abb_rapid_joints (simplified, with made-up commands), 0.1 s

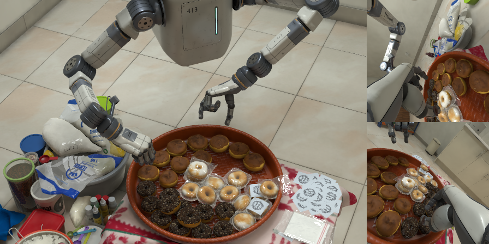R joints -8 54 12 101 93 -71 -57, 382 -293 136, 9 14 -99, 56 81 17, 5, tips 15 32 124, 16 61 125, 6 44 74, -10 40 66, -21 39 60. L joints 109 29 -135 124 -17 3 55, 319 -45 175, 40 -37 -84, 60 80 -7, 47, tips 16 -5 124, 15 -89 125, 6 -43 74, -10 -41 66, -21 -39 60. Torso joints 140. Camera 1648 -542 1472, -70 21 -68, 32 95 -4
T_ROB_R: MoveAbsJ [-7.6,53.5,12.4,101.1,93.1,-71.5,-57.1], v10, fine, tool0;
T_ROB_R: g_MoveTo 5.3;
T_ROB_R: Set_thumb [15.0,32.3,124.4];
T_ROB_R: Set_index [15.6,61.4,125.3];
T_ROB_R: Set_middle [6.3,43.8,74.5];
T_ROB_R: Set_ring [-9.6,40.5,66.0];
T_ROB_R: Set_little [-21.5,39.1,59.8];
T_ROB_L: MoveAbsJ [108.6,29.3,-135.3,123.6,-16.8,2.8,55.0], v10, fine, tool0;
T_ROB_L: g_MoveTo 46.6;
T_ROB_L: Set_thumb [15.6,-4.6,124.1];
T_ROB_L: Set_index [15.4,-89.2,125.2];
T_ROB_L: Set_middle [6.5,-43.3,74.0];
T_ROB_L: Set_ring [-9.7,-40.6,65.8];
T_ROB_L: Set_little [-21.0,-39.3,59.6];
Set_torso [139.6];

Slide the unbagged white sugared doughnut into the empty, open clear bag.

Stop;
